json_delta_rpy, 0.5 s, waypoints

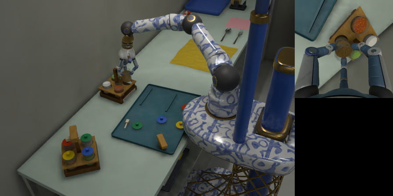R 637 -84 957, 8 14 -99, 97 21 11, 43, tips 0 -29 146, 26 15 146, -26 15 146. Base. Camera -220 1063 1927, 42 -65 -63, -87 -49 -7

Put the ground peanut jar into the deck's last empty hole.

{"arm": {"position": {"x": -0.3, "y": 1.1, "z": -5.3}, "rotation": {"roll": -0.2, "pitch": -0.2, "yaw": -0.1}, "grip": 0.20, "thumb": {"thumb_x": 0.0, "thumb_y": 17.5, "thumb_z": -7.3}, "index": {"index_x": -23.7, "index_y": -12.4, "index_z": -11.0}, "middle": {"middle_x": 24.0, "middle_y": -12.0, "middle_z": -11.0}}}
